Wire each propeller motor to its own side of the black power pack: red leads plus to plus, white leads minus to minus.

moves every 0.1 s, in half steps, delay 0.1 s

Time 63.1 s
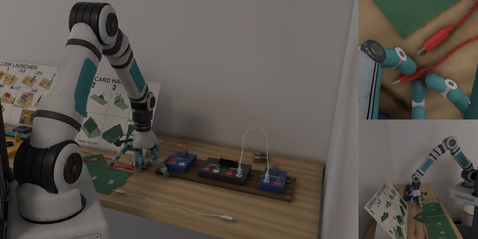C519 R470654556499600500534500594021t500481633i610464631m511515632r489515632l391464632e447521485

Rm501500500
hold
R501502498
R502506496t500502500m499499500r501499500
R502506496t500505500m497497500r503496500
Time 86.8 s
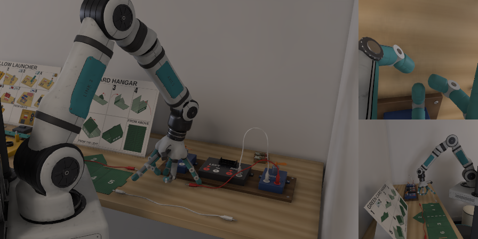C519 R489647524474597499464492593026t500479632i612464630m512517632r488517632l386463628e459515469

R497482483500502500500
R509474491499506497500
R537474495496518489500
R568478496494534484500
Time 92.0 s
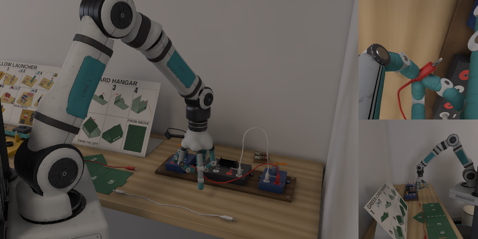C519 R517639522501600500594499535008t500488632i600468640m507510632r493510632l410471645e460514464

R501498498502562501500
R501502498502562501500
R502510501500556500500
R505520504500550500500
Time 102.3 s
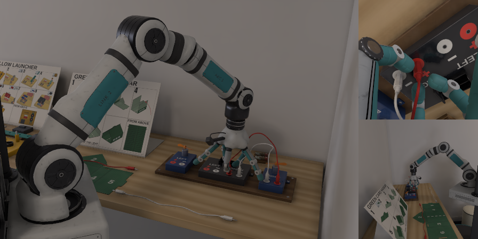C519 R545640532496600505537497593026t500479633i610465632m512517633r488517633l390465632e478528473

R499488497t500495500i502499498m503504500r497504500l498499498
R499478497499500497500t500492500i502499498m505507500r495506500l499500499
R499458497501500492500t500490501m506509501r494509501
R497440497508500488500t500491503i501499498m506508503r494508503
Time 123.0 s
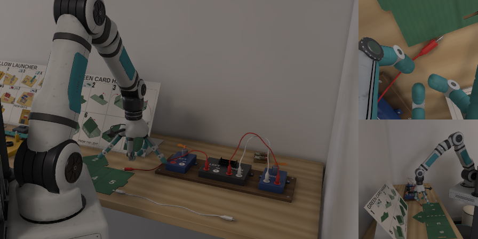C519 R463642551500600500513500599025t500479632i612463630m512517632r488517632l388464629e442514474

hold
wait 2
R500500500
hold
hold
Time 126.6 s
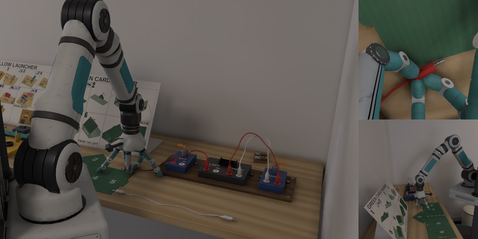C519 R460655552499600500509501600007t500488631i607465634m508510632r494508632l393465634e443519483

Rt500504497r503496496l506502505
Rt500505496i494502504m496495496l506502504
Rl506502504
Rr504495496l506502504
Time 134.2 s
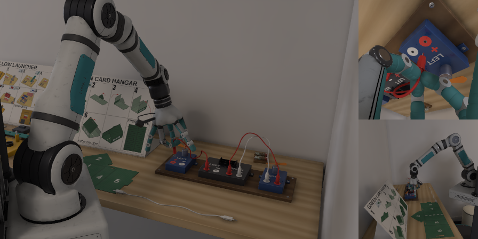C519 R499629551528596494554490584001t500491631i598468640m506507632r495504632l401468640e448515475

Rm494493493l503501502
Rt500509493i498501501m493493493r507493492l503501501
Rt500510492i498501501m493492492l502501501
R499498497500498500500i498501501r508492491l503501501
R501502498t500511491i497501501m492491491
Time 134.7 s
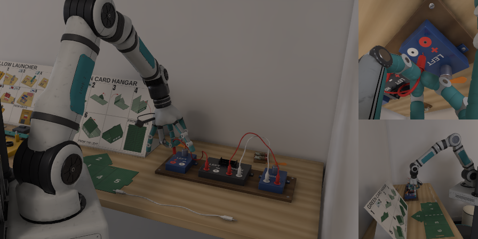C519 R498629551528596494554490584001t500491631i595469642m506507632r495504632l406469642e448515475

R501506498499500502500i496501502r509491490l503501502
R501510498
R499510497501500503500t500511490i497501501l503501502
R499510497
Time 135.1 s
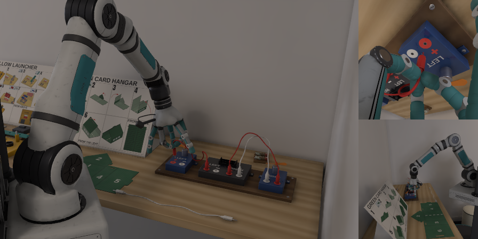C519 R499631551527596493554491584000t500491632i592470644m506507632r495504633l408470644e448516476

R498510499499498502500
R498510499i499500501m492490490
R498508499499500502500l501500500
R499508497
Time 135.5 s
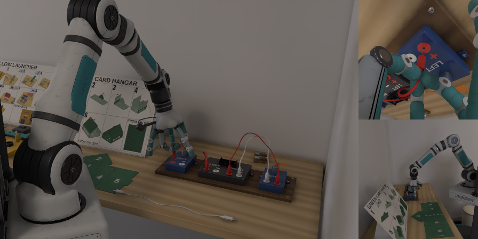C519 R498634551526596493553492584000t500491632i590471644m506507632r495504633l410471645e449517477

R499510497
R500514496
R500518496
R500522496
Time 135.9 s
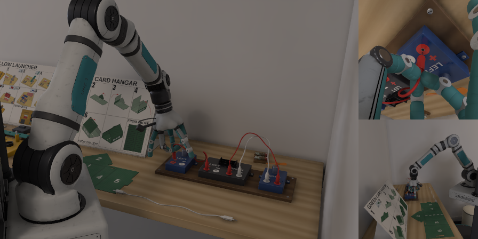C519 R498634551525597493553492584001t500491631i589471645m506507632r495504632l411471645e450517478

R500526496
R501532494
R501534494
R503498499500500500500
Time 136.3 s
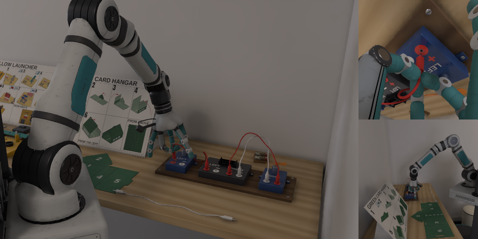C519 R498635552525597494553491584001t500491630i589471645m506507631r494505632l411471645e450517478

hold
hold
hold
hold
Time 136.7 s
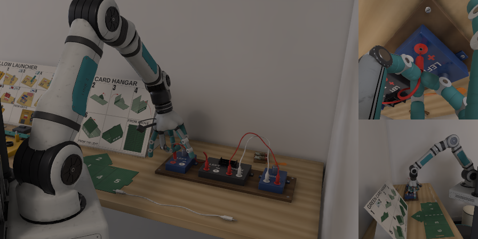C519 R499635552525597494553491584001t500491631i589471645m506507632r495505633l411471645e450517478

hold
R499498497
R497494497
R497484497
R498476495
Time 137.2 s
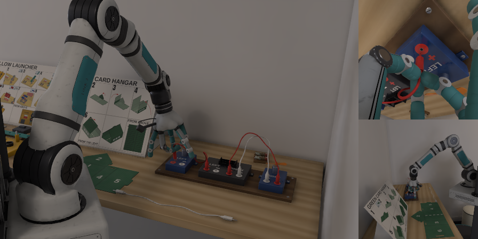C519 R499634552525597494553492584001t500491631i589471645m506507632r495505633l411471645e449517478

R499474493499502502500
R499476493497502501500
R499484497
hold
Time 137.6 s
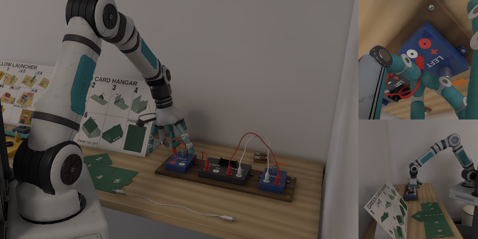C519 R498630551525597493554493584001t500491631i589471645m506507632r495505633l411471645e449516476

hold
hold
R499500497501500503500
R499504497505500509500
R501508498505500513500
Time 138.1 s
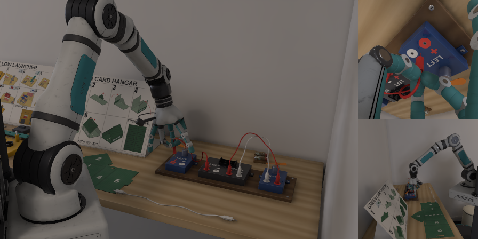C519 R498630551524597493554493584001t500491631i589471645m506507632r495505633l411471645e449516476

R502510496505500513500
R502510496504500511500
R499510497505500509500
R499510497505500509500
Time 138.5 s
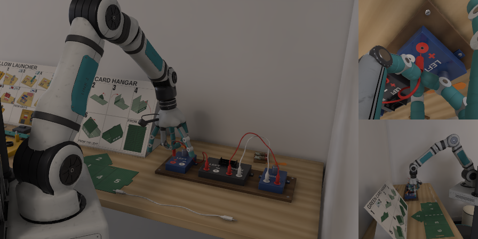C519 R498632551515599496554495584001t500491631i589471645m506507632r495505633l411471645e451516475

R499510497504500506500
R499508497503500503500
R499508497
R499510497
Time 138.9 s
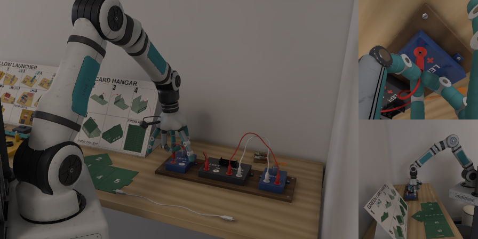C519 R498635551511599498555495584001t500491631i589471645m506507632r495505633l411471645e452517476

R499510497
R499512497
R497514497
R497516497
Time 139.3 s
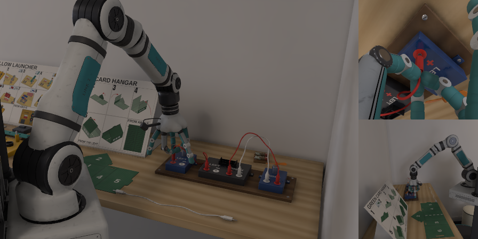C519 R498636551511599499555495584001t500491631i589471645m506507632r495505633l411471645e453517477

R498518495
R500520496
hold
R499514497
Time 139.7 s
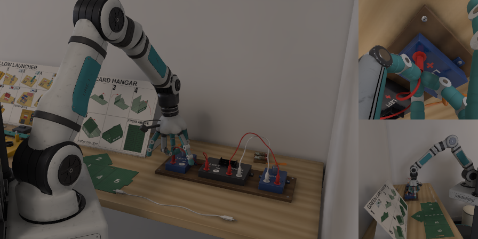C519 R498638551511599499555495584001t500491631i589471645m506507632r495505633l411471645e453518477

hold
hold
R499512493
R498512490
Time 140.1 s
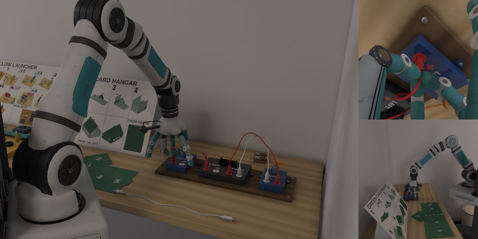C519 R498638551511599499555495584001t500491631i589471645m506507632r495505633l411471645e453518477

R501512492
R504512495
R503512499
R502512501
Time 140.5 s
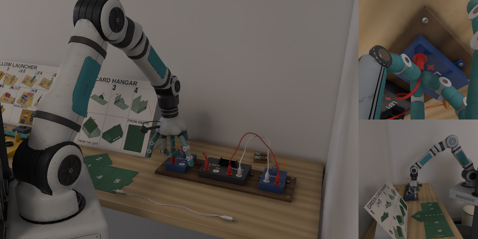C519 R498638551511599499555495584001t500491631i589471645m506507632r495505633l411471645e453518477

R497512501
R494512499
R496512494
R498512490
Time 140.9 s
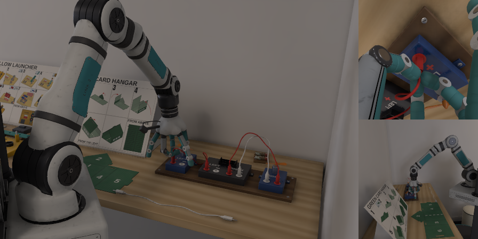C519 R498639551511599499555495584001t500491631i589471645m506507632r495505633l411471645e453518477

R501512494
R502512496
hold
hold
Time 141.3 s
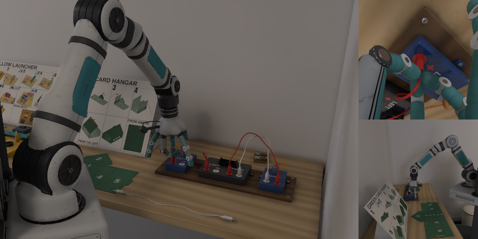C519 R498639551511599499555495584001t500491631i589471645m506507632r495505633l411471645e453518477

R502508496
R502504496t500511492m492490491
Rt500506495i506498497m495495494r505495493l494498497
Rt500496499i513496492m501503498r498504497l484495491
Rt500489502i522493485m506509500r493512501l483494489
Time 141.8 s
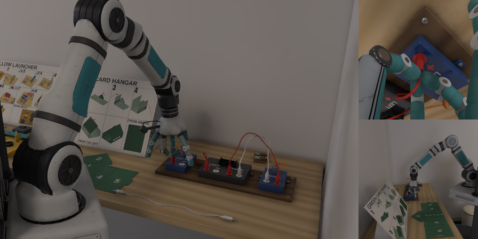C519 R498639551511599499555495584001t500491631i591470644m506507632r495505632l408470644e453518477

Rt500487503m507511501r493512501l482494487
R499498497t500491503i513496490
Rm503504501
hold
